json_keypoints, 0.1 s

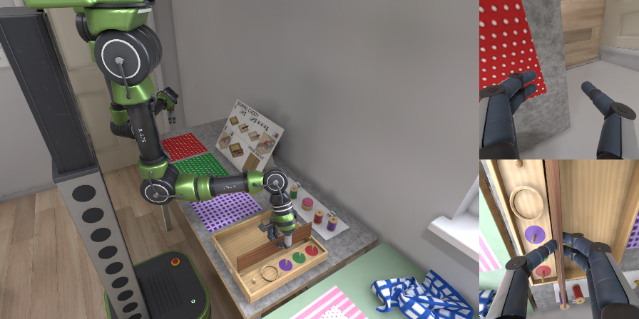R 382 -449 103, -1 12 -99, -2 99 12, 0, tips 0 -10 144, 12 8 146, -12 7 146. L 375 597 138, 8 37 -93, 21 90 38, 69, tips 0 44 146, 12 -43 146, -12 -43 146. Base. Camera -36 -910 837, 42 72 -56, 86 -50 0
{"right": {"points": [383.4, -463.9, 222.1, 382.4, -459.4, 101.7, 382.0, -439.2, 104.2], "thumb": [0.0, -9.9, 144.4], "index": [11.5, 7.9, 145.8], "middle": [-11.5, 7.2, 146.1]}, "left": {"points": [365.0, 552.4, 248.7, 384.3, 637.0, 154.4, 365.6, 556.3, 120.7], "thumb": [0.0, 44.0, 145.6], "index": [11.5, -42.5, 146.5], "middle": [-11.5, -42.5, 146.5]}, "base": [0.0, 0.0, 0.000]}

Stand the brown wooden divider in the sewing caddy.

{"right": {"points": [387.1, -474.3, 216.4, 384.9, -459.1, 97.0, 384.5, -439.6, 101.2], "thumb": [0.0, 9.1, 134.9], "index": [11.5, -6.8, 138.9], "middle": [-11.5, -8.3, 138.5]}, "left": {"points": [365.2, 552.0, 248.8, 384.5, 636.7, 154.7, 365.7, 555.9, 120.8], "thumb": [0.0, 43.6, 144.9], "index": [11.5, -42.9, 146.5], "middle": [-11.5, -42.9, 146.5]}}
